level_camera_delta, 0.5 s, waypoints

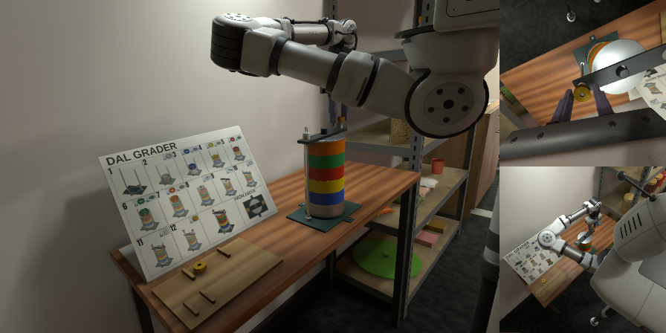R 250 133 820, -1 100 1, -84 0 -54, 36. Base. Camera 407, -3 30 95, 100 9 0

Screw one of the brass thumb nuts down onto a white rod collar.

R500501500500380500500 B500500500
